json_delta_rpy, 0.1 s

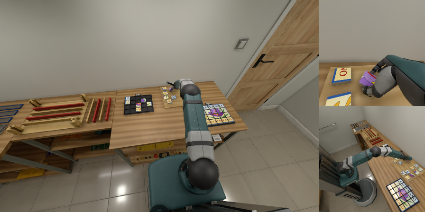R 836 -85 27, 24 32 -91, 80 -60 0, 24, tips 15 19 124, 16 73 125, 6 44 63. Base. Head -8 51. Camera 16 162 796, 62 -9 -78, -14 -99 0

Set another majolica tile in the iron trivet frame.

{"arm": {"position": {"x": -0.4, "y": -0.3, "z": -0.1}, "rotation": {"roll": 2.4, "pitch": -2.0, "yaw": -2.7}, "grip": 0.10, "thumb": {"thumb_x": -0.4, "thumb_y": -3.8, "thumb_z": 0.9}, "index": {"index_x": -0.5, "index_y": 3.9, "index_z": 1.0}, "middle": {"middle_x": 0.0, "middle_y": 0.9, "middle_z": -0.5}}}
